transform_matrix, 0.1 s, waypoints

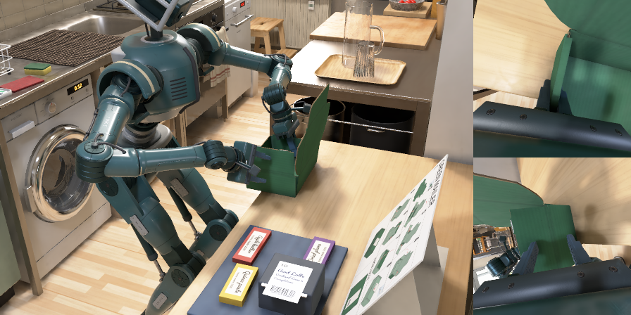R 443 -154 904, 36 77 -53, 1 -57 -82, 56. L 452 119 827, 38 0 -93, 2 -100 1, 9. Base. Camera 945 -1433 1682, -37 80 -47, 91 40 -2
right matrix: 0.935 0.011 0.356 0.443 -0.286 -0.573 0.768 -0.154 0.212 -0.819 -0.532 0.904; gripper: 0.056
left matrix: 0.925 0.024 0.379 0.452 0.024 -1.000 0.004 0.119 0.379 0.006 -0.926 0.827; gripper: 0.009
base: 0.000 0.000 0.000

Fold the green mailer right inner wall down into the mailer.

right matrix: 0.935 0.012 0.354 0.441 -0.282 -0.578 0.766 -0.116 0.213 -0.816 -0.537 0.900
left matrix: 0.925 0.021 0.379 0.452 0.026 -1.000 -0.008 0.118 0.378 0.017 -0.925 0.825; gripper: 0.000
